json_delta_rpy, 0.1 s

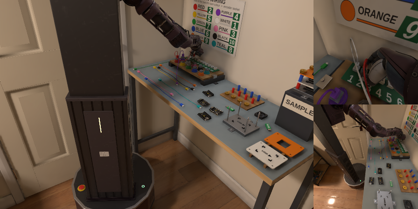R 487 -540 872, 41 24 -88, 53 -85 2, 1, tips 17 30 91, 15 51 93, 6 37 53, -9 36 47, -18 35 42. Base. Camera -1053 -221 1446, 85 -4 -53, -4 -100 1

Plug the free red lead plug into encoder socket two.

{"arm": {"position": {"x": 0.4, "y": -0.5, "z": 0.5}, "grip": 0.00, "index": {"index_x": -0.5, "index_y": -0.8, "index_z": -1.5}}}
